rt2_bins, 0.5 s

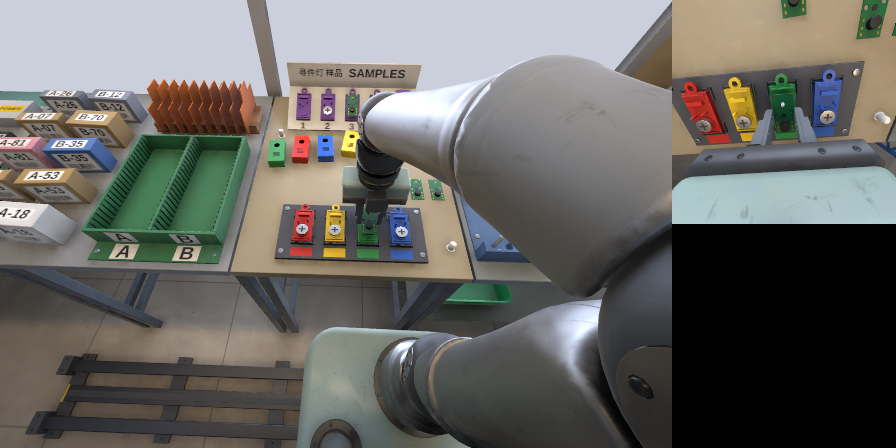R 319 101 50, 0 0 -100, 2 -100 0, 29. Camera 2 153 513, 54 3 -84, 5 -100 0

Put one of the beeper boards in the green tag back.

0 129 128 118 128 128 128 196
